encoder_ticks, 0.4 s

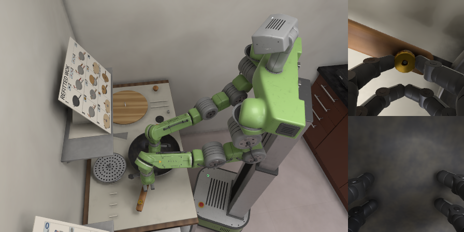R joints -40 24 39 23 32 -103 -34, 490 148 31, 1 1 -100, -28 96 0, 70, tips 18 -43 146, 18 43 147, -18 43 147, -18 -43 147. L joints 22 -26 95 26 39 -116 133, 452 352 103, 0 0 -100, 45 -89 0, 18, tips 19 15 147, 18 -19 147, -18 -7 143, -18 5 143. Torso joints 776. Base. Camera 200 825 1327, 16 -61 -78, -96 -29 2
1592,2317,2487,2314,2411,882,1659,70,18,-43,146,18,43,147,-18,43,147,-18,-43,147,2304,1748,3130,2346,2491,724,3565,18,19,15,147,18,-19,147,-18,-7,143,-18,5,143,776,0,0,2048

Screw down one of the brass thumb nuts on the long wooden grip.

1594,2326,2462,2308,2405,902,1647,68,18,-43,147,18,41,148,-18,42,146,-18,-37,147,2327,1791,3052,2411,2516,676,2969,3,18,0,141,18,4,138,-18,2,139,-18,-5,138,775,0,0,2048
